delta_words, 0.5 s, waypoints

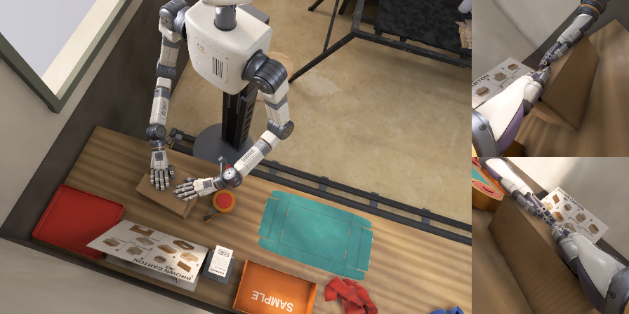R -250 1389 456, 8 88 -47, 14 -48 -87, 31, tips 56 104 74, 27 146 94, 4 154 101, -18 145 97, -40 123 85. L -115 1391 390, -44 89 -12, 87 46 19, 29, tips 55 -104 74, 27 -140 101, 4 -156 99, -19 -147 96, -40 -124 84. Base. Camera 2241, 6 92 38, 100 -6 0

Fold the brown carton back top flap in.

R left 1 down 10 tipaway 3 tipleft 1 close 2t499500500i499497501m500501500r500499501l500500500 L right 20 up 25 near 14 tipnear 3 ccw 2 tipright 2 close 8t500500500i499497495m498521520r504510510l501501502 B500500500
